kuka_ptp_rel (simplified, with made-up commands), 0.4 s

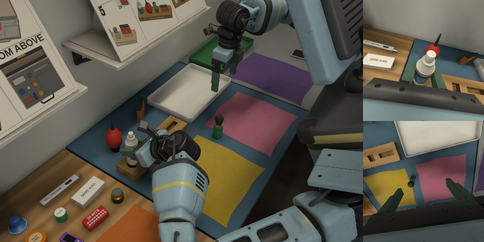R joints 142 21 -88 90 -74 98 -109, 514 -65 973, 0 0 -100, 0 -100 0, 110. L joints 99 57 -71 119 23 -67 -111, 633 267 870, 87 0 -50, 0 -100 0, 35. Torso joints 296. Base. Camera 152 754 1574, 40 -63 -66, -83 -55 3

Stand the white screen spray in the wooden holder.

L: PTP_REL {A1 -0.69, A2 0.10, A3 -0.19, A4 -0.33, A5 -0.78, A6 0.70, A7 0.29}
L: GRIP(29.0)
